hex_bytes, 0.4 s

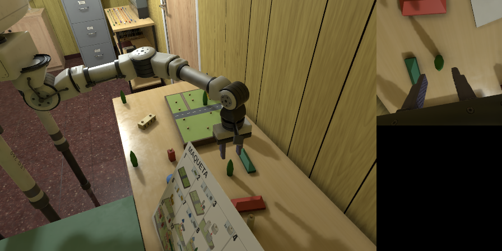R 99 578 566, 0 100 0, -96 0 -26, 45. Base. Camera 686, -5 62 78, 100 8 0

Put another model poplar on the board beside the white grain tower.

80380481F800800800978800800800
